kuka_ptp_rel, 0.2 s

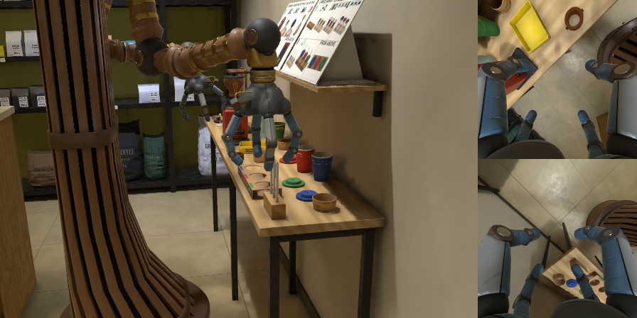R joints 57 7 -4 97 1 -104 -142, 385 -646 268, 0 0 -100, 0 100 0, 98, tips 0 -59 179, 58 0 179, 0 58 179, -58 0 179. L joints 2 -31 15 118 3 -72 74, 347 402 198, 24 14 -96, 1 -99 -14, 148, tips 0 84 179, 84 0 179, 0 -84 179, -84 0 179. Torso joints 753. Base. Camera 149 -1730 578, 16 95 -27, 99 -17 -2

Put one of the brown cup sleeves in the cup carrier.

R: PTP_REL {A1 -0.04, A2 -0.04, A3 0.10, A4 0.30, A5 0.01, A6 -0.23, A7 -0.06}
R: GRIP(97.4)
L: PTP_REL {A1 0.17, A2 -0.10, A3 0.00, A4 0.17, A5 0.08, A6 -0.03, A7 -0.16}
L: GRIP(148.2)
SET_torso({t1 -18.2})
